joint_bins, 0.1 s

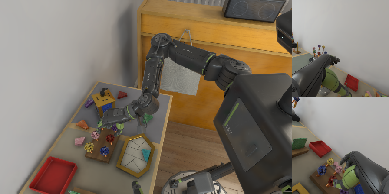R joints 91 49 -107 124 23 -72 99, 512 -164 134, 32 3 -95, 95 -8 32, 34, tips 15 13 124, 15 81 126, 6 44 74, -10 41 66, -21 39 60. L joints 42 38 -17 142 34 -88 92, 463 136 345, 49 -68 -55, -87 -44 -24, 96, tips 15 12 123, 21 -106 124, 4 -106 125, -13 -107 122, -28 -104 102. Torso joints 456. Base. Camera 414 240 755, -9 -69 -72, -99 10 3

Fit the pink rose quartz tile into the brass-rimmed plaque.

133 126 127 111 138 143 118 90 128 128 128 128 128 128 128 128 128 128 128 128 128 128 128 128 128 128 128 128 128 128 255 128 128 128 128 128 128 128 128 128 128 128 128 128 128 128 128 128 128 128
